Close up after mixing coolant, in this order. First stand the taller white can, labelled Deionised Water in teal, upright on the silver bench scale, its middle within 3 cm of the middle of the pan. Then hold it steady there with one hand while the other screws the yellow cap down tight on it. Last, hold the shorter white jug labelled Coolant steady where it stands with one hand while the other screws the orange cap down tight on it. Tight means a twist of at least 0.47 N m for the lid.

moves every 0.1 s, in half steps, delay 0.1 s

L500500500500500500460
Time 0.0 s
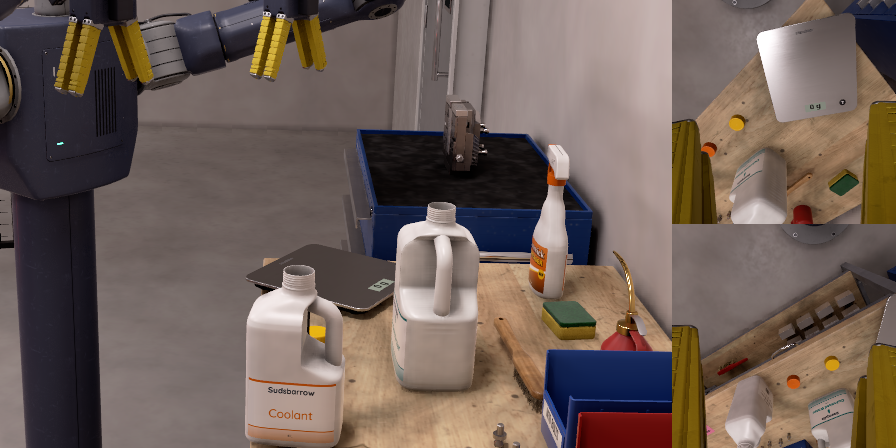C518 R420587670500600500560500580110e379554598 L488590730500600500560500580110e526560802

L502500496500496500460
L507502489500490500460
L521506472499472498500
L536512449496448498460
L551516429496426498466
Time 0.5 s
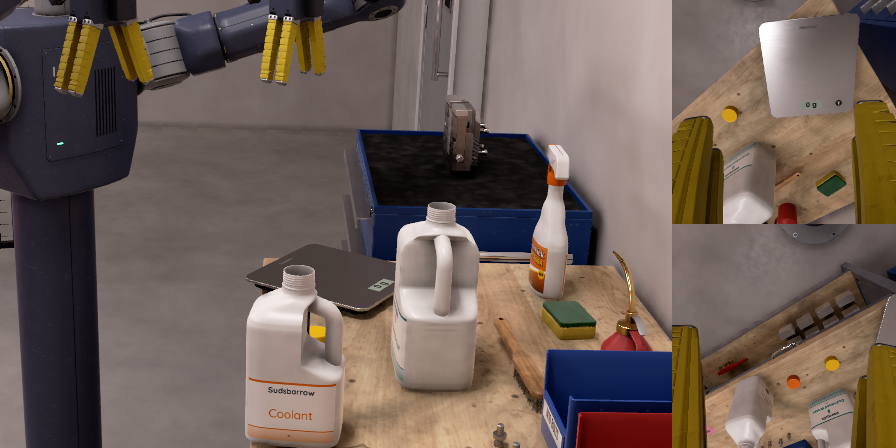C518 R420587670500600500560500580110e379554598 L491591726500600499547500588090e527561800

L562518412495410497500
L570520403492400496500e508530431
L572522399490396498500e507538427
L573522397489394499500e503538425
L572522399489394499500e499536423
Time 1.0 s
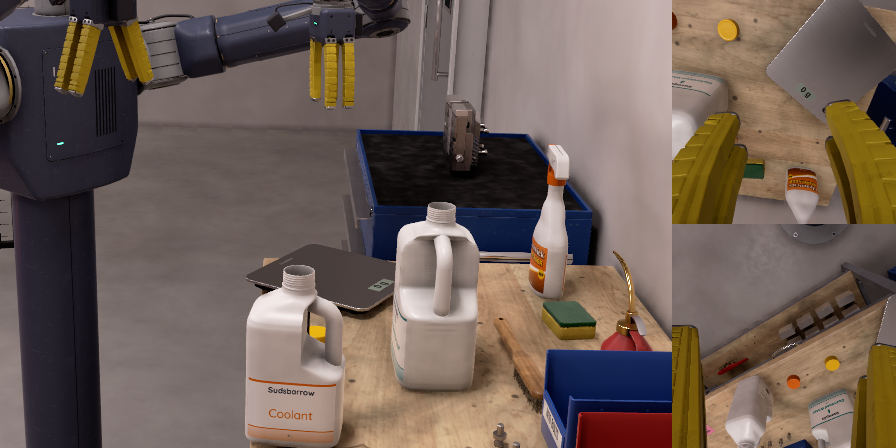C518 R420587670500600500560500580110e379554599 L508597702503600496463505593063e529567784

L572522399487396500500e494528424
L573522397487396500500e490522425
L572520399486396502500e486516423
L572520396483396501500e482516422
L572522399484396503500e476516418
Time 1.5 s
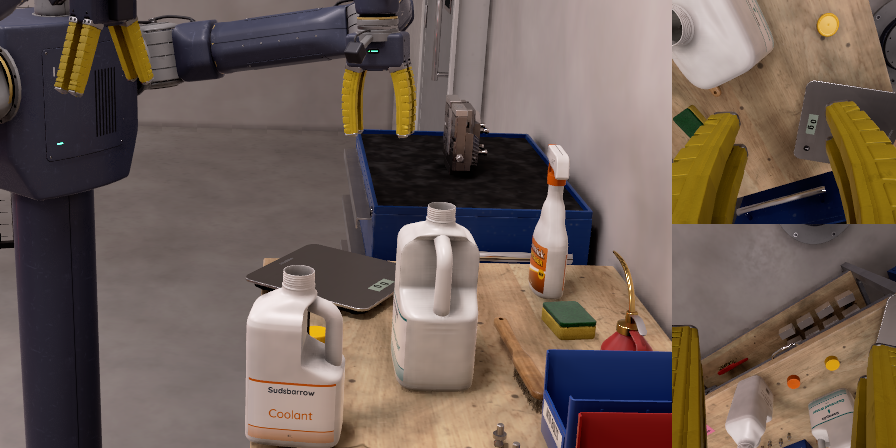C518 R420587670500600500560500580110e379554599 L527602675507599491403509521063e526573763

L570522400483398504500e470516413
L565518409484408503500e467514416
L554514424486422502500e467504429
L536510447488444502500e473500449
L521504469492470499500
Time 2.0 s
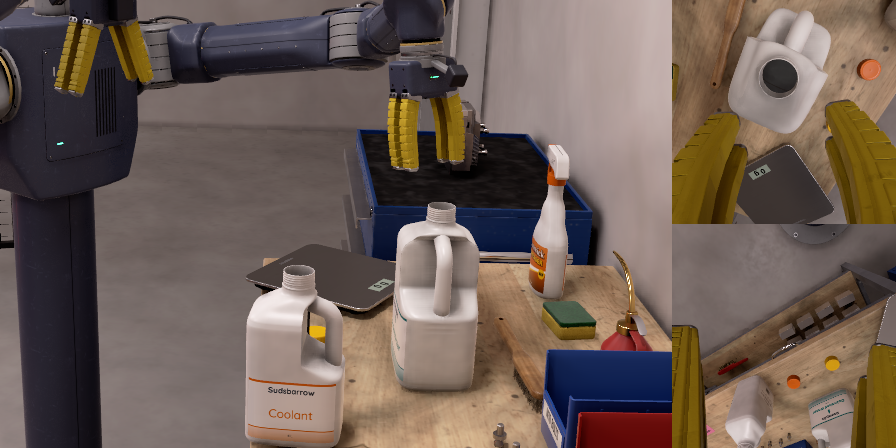C518 R420587670500600500560500580110e379554599 L543607652511599487419502442063e518576741

L510502487494488499500
hold
L502500499
hold
hold
L502504499
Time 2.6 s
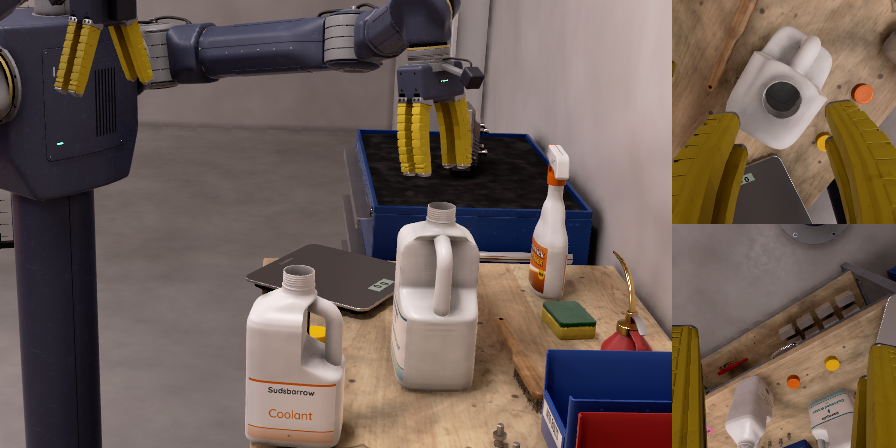C518 R420587670500600500560500580110e379554598 L545608649512598485424500435063e516576737

L503514497
L503530495
L506546492
L508552491
L508550491
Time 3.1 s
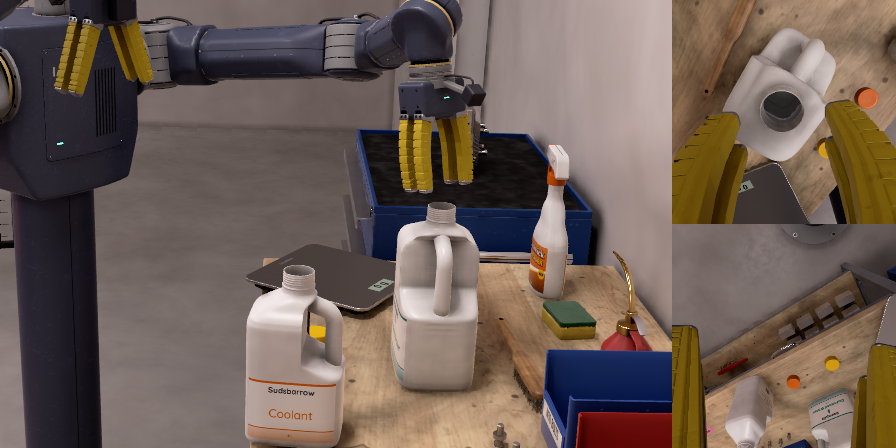C518 R420587670500600500560500580110e379554598 L546615648512598485424500435063e516580736

L506542492
L506534495
L503522497
L502514499
L502506499
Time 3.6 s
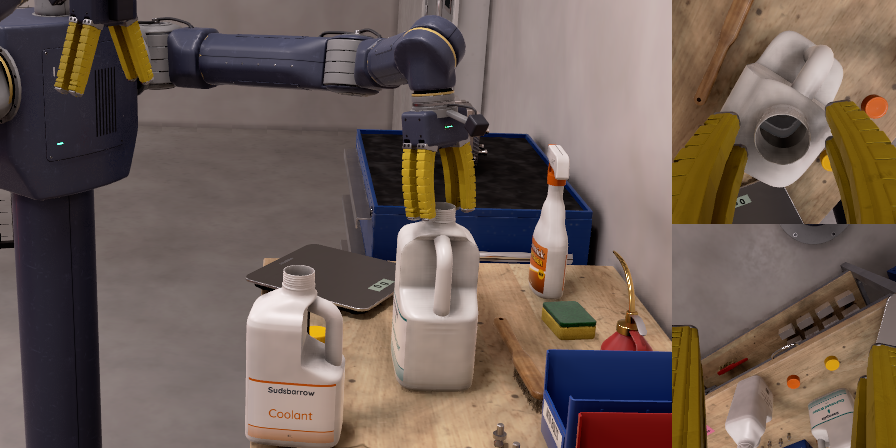C518 R420587670500600500560500580110e379554598 L548624646512598485424500435063e516586735

hold
hold
L500500500500500500460
L500500500500500500460
L500500500500500500460
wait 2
L500500500500500500460
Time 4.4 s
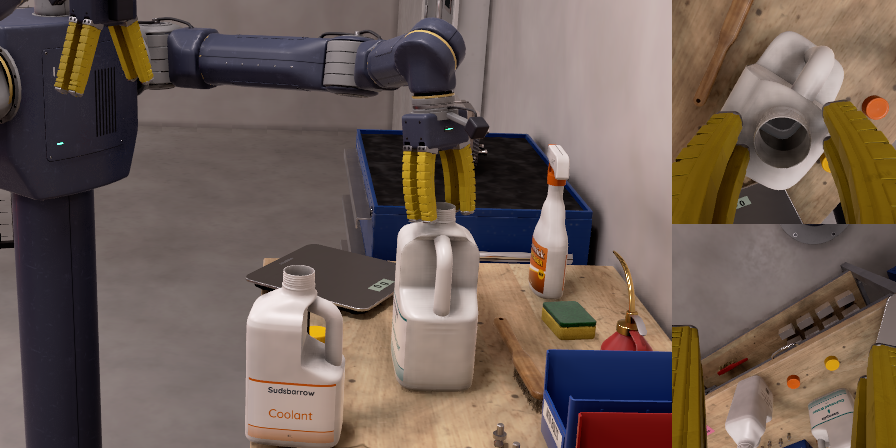C518 R420587670500600500560500580110e379554598 L548625646512598485424500435054e516587735

L500500500500500500460
L499500498500500500467
hold
hold
L499500498
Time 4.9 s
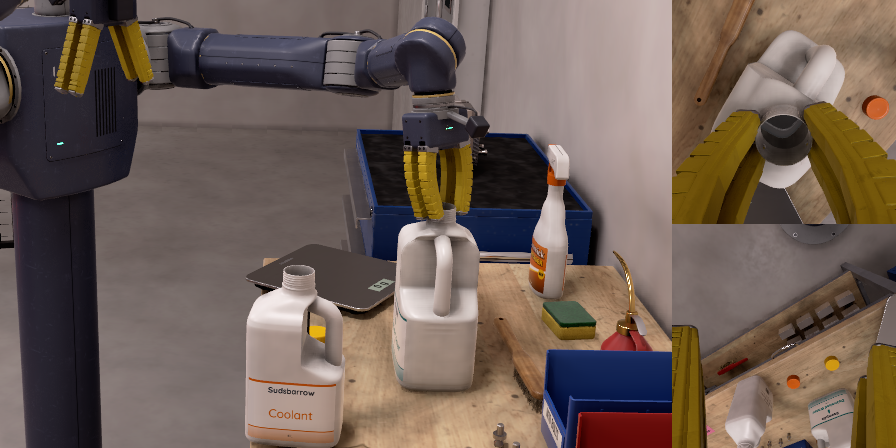C518 R420587670500600500560500580110e379554598 L548625647512598485424500435030e516587735

L499494498
L497484500
L497468500
L497450500499498498500
L495438507499494498500
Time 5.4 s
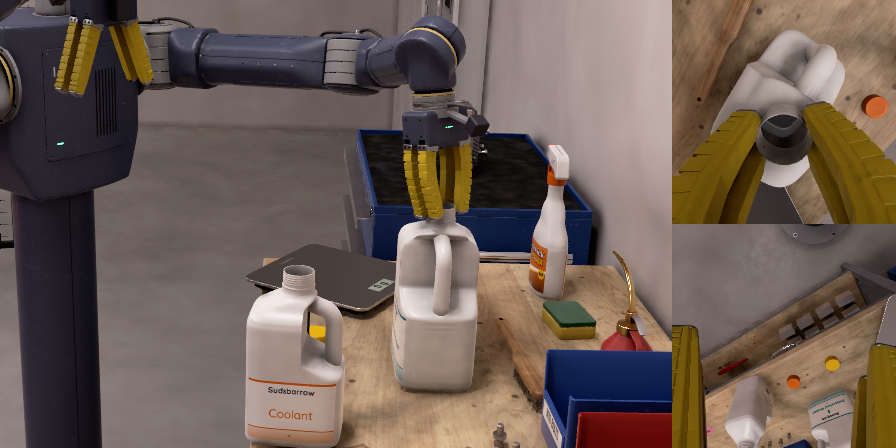C518 R420587670500600500560500580110e379554598 L548623646512598486424500435030e516585735

L490430519502490499500
L484438537500482500500
L475454555500474500500
L468474571501464502500
L463484580501456502500e534492576
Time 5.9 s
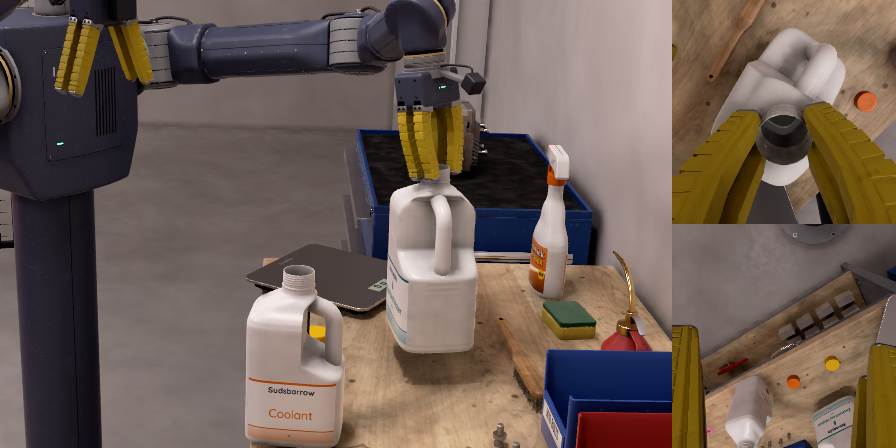C518 R420587670500600500560500580110e379554598 L545610653515598487434500425029e519578742

L458488590500450503500e532486582
L457492595500450503500e527486582
L457492595503450503500e520480577
L457492593503450503500e516478572
L456490591501450502500e512474571
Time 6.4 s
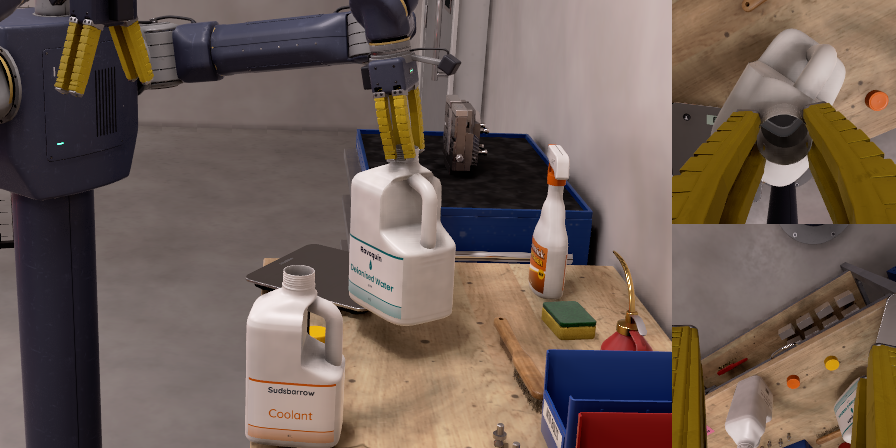C518 R420587670500600500560500580110e379554598 L534609677519598494473500404029e527576763

L457492593501448502500e509476570
L457492593501448502500e506474570
L457492593501450502500e505476569
L457490593501450502500e502476568
L457492593501450502500e499482568
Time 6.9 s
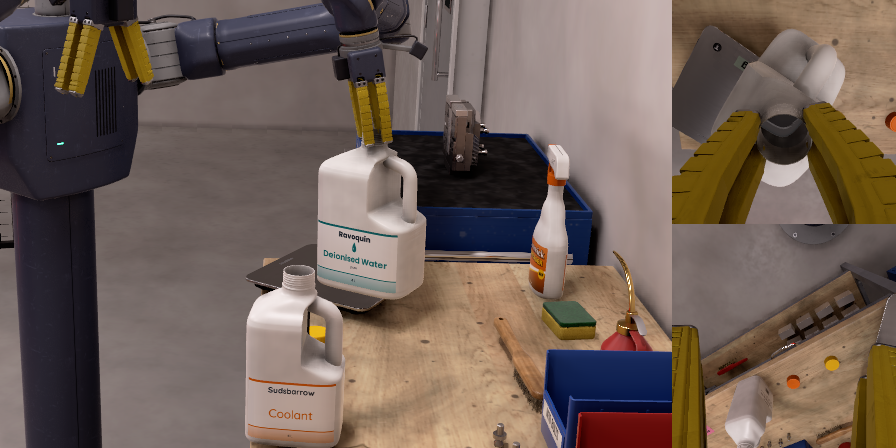C518 R420587670500600500560500580110e379554598 L523609701520598503520499402029e529571781

L459492591501452502500e500488565
L459494589501456502500e497488565
L461498582501464502500e496492564
L465500573501474502500e496502558
L472502560501484502500e497508547
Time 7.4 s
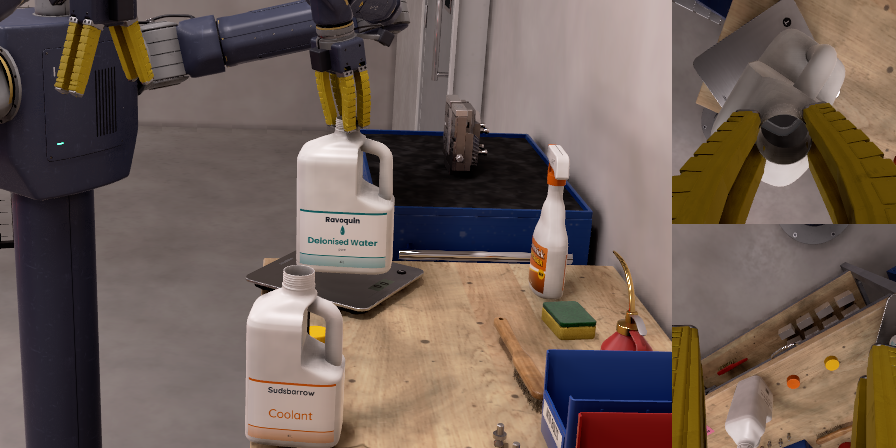C518 R420587670500600500560500580110e379554598 L513610725517598510558499418029e529570799

L479502544501492502500e498508535
L486500527e498504523
L492496515e499500514
L495494507e498496507
Le500496503
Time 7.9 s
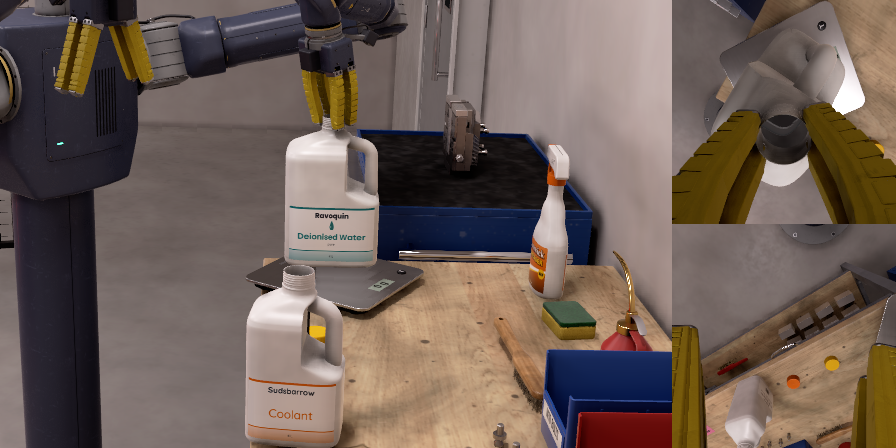C518 R420587670500600500560500580110e379554598 L508612736515598512564500423029e529572808

hold
hold
L499498498
L497506497
L497516497
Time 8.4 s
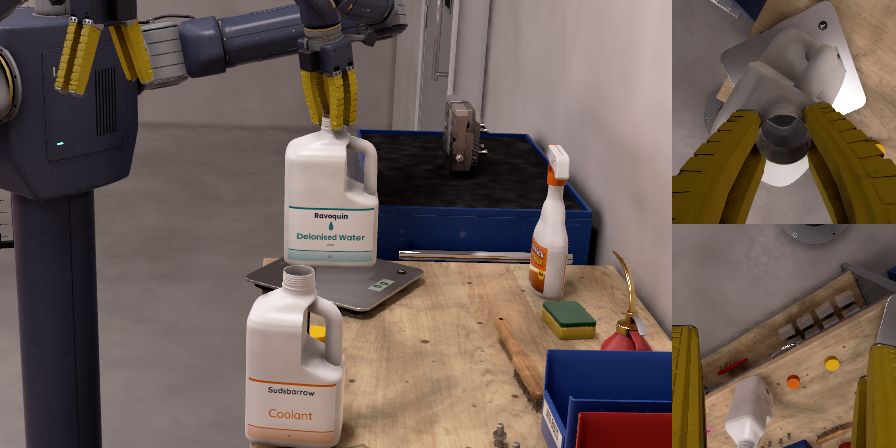C518 R420587670500600500560500580110e379554598 L508612736515598512564500423029e529573808

L497520497
L497516500
L498510501
L500504500
L500500500
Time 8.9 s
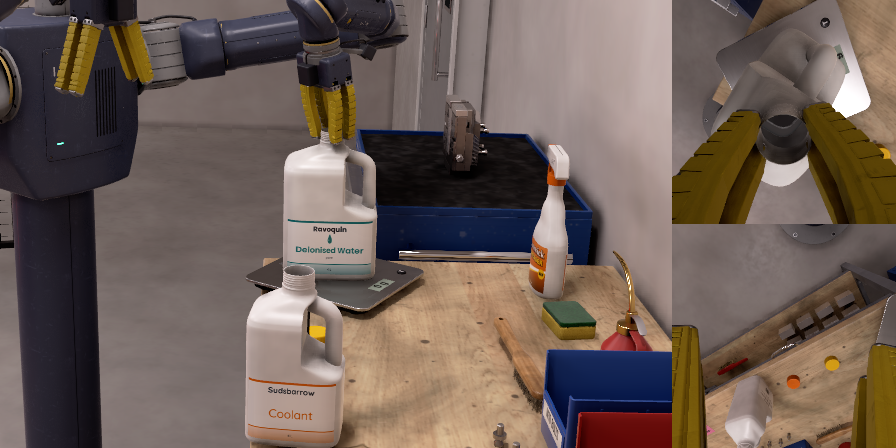C518 R420587670500600500560500580110e379554598 L508619736515598512564500423029e530577807

hold
hold
R500500500500500500460 L500508500500500500536
R500500500500500500460 L499506498
R500500500500500500460
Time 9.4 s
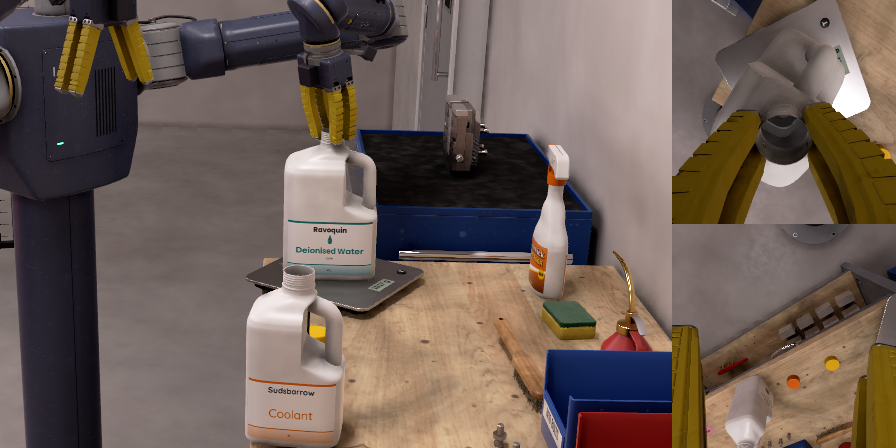C518 R420587670500600500560500580110e379554598 L508619736515598512564500423029e530577808

L497504500
hold
R500500500500500500462
L500498500
L499490498
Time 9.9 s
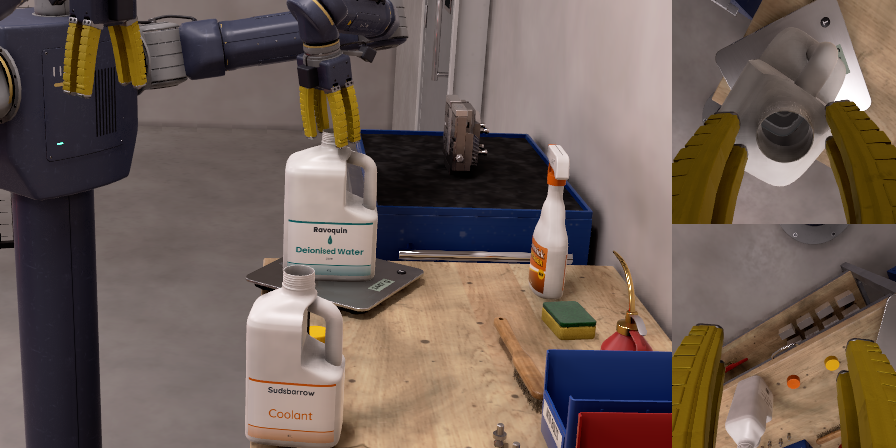C518 R420587670500600500560500580080e379554598 L508619736515598512564500423063e530577807

L497474497
L496456495500504503500
L499446496498514507500
L504448499497526513500
L515460503494546521500
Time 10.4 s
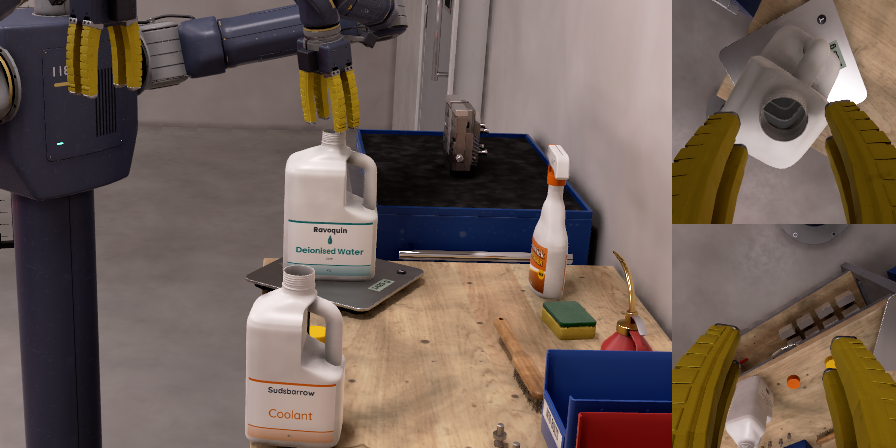C518 R420587670500600500560500580067e379554598 L507611735513599511560501420063e529572807

L528476505491562526500
R506506501 L536490509485574528500
R516514500 L539500512480578529500
R534534500 L539510512473580527500
R553552498 L537516511471580524500
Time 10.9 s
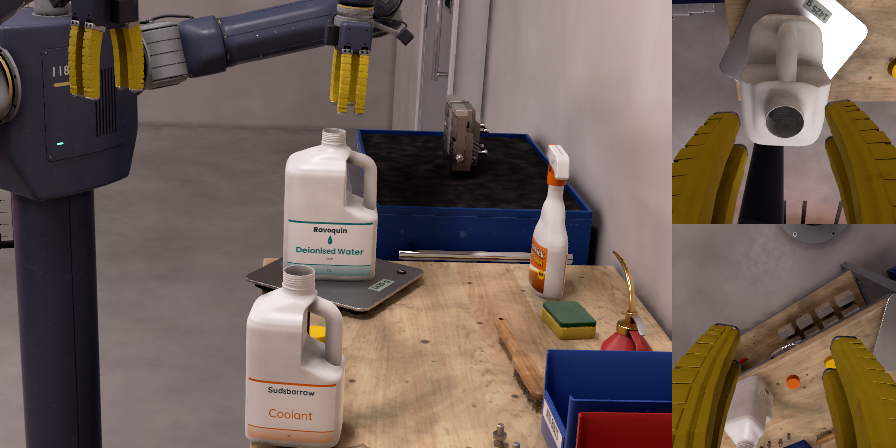C518 R421588670500600500560500580067e380555598 L514605737492600498507499400063e527573819

R573570497 L535520510465578521500
R583582496 L532524510461576519500
R590588498 L532528510456576516500
R591590497 L529530507453574513500
R591590494 L526532507448570509500
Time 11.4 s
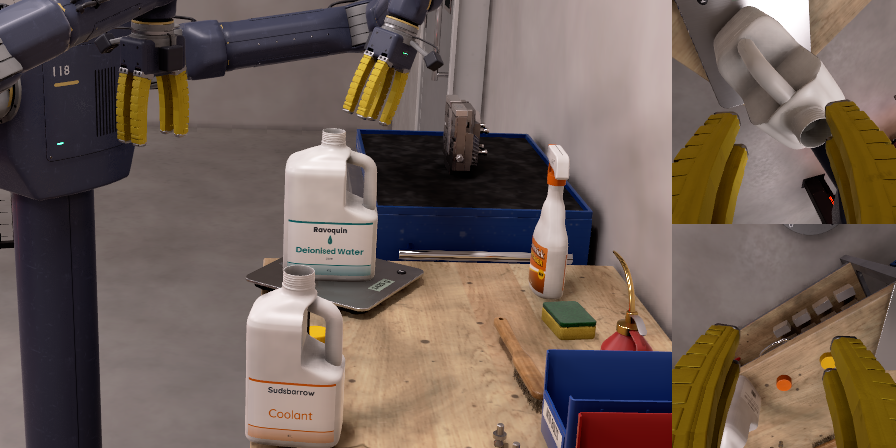C518 R440607669499600500560501580067e393566599 L523611739465592482443464426063e526584830

R590588495e554560515 L525534508445568509500
R591588497 L524534506443566506500
R593590496 L522536505439564504500
R593590496 L521536506433560501500
R591590497 L519536507432556499500
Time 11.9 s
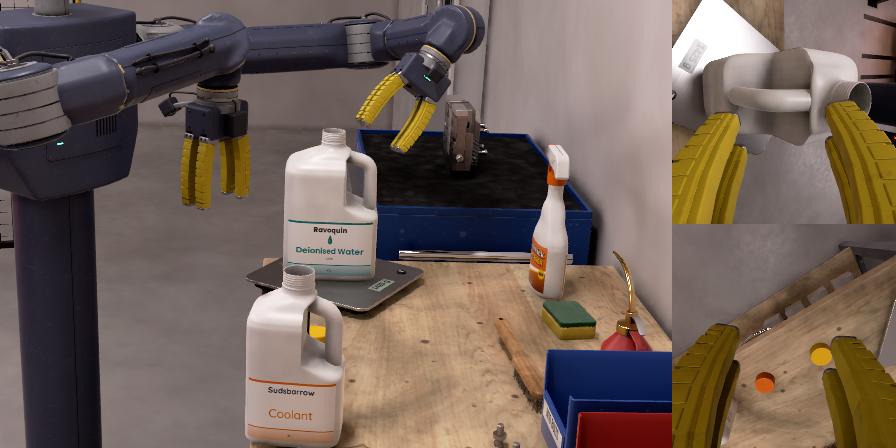C518 R464631668498600500560501580067e408581604 L530619741442575468421439498063e524594834

R591590497 L521536506429552496500
R591588497e549560534 L519538505427548496500
R591588497 L518538506425544495500
R588586497 L517536504425538495500
R577576496 L514530504435530494500
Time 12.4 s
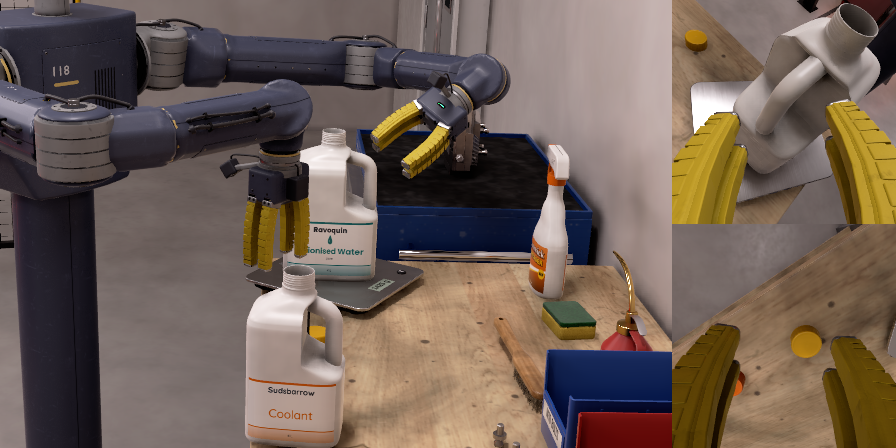C518 R488655668499600501560500580067e422595613 L535629743426551457436464568063e524605834

R563560497 L511524504448522494500
R540538498 L507514502465514495500
R522518498 L503508500480506498500
R509506498 L500504500
hold
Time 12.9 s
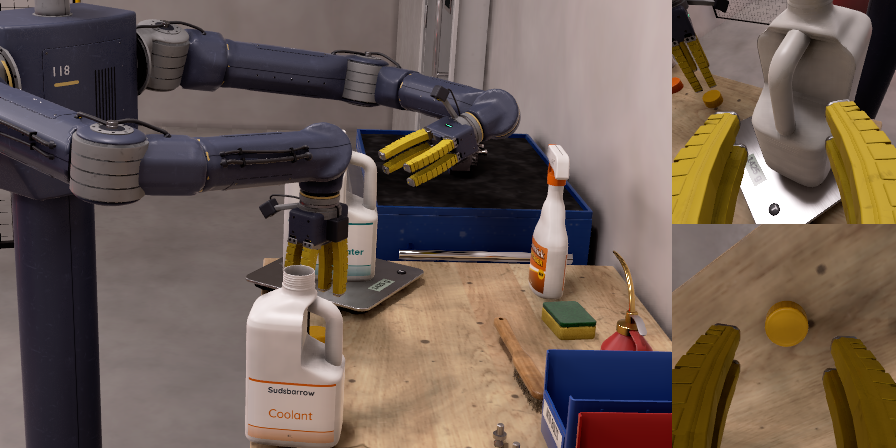C518 R502669667499600500560500580067e430603621 L538635743419534453449499586063e524612832

hold
hold
R500508500 L493502495500500500479
R500520500 L484506490
R500538503e500530503 L470512483
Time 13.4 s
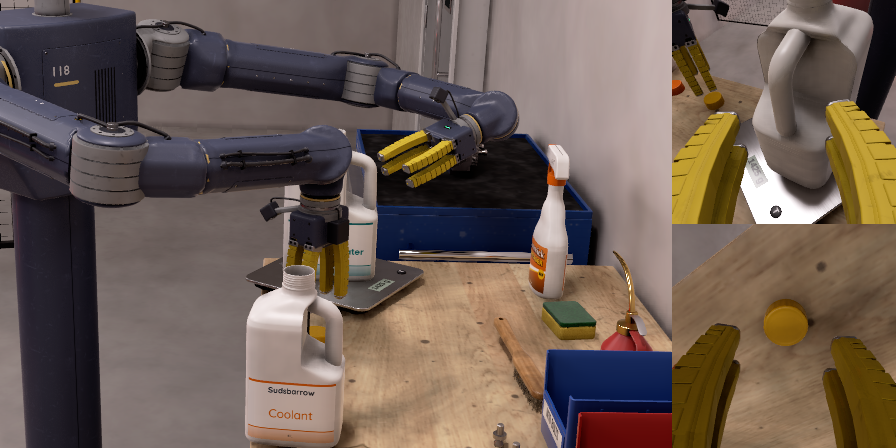C518 R502670667500600500560500580067e430603621 L537635743419534452449500586063e524612832

R500548503e499538506 L460518476
R500552503e499538506 L458518475
R501548502 L461516478
R500542503 L467514483e497504505
R500530500 L476510486
